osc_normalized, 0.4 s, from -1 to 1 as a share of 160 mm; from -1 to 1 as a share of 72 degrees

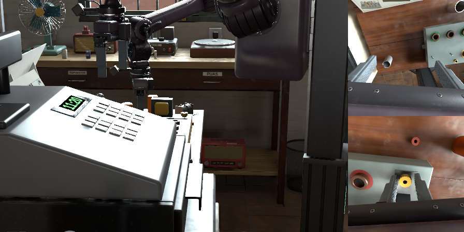R 521 -212 79, -1 1 -100, 42 -91 -1, 31. L 409 251 313, 0 0 -100, -2 -100 0, 110. Base. Camera -175 1540 561, 30 -92 -26, -95 -31 0

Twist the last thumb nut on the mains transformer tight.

[-0.001, -0.001, -0.001, 0.002, -0.004, 0.669, 0.43, 0.000, 0.000, 0.000, 0.000, 0.000, 0.000, -1.00, 0.000, 0.000, 0.000]
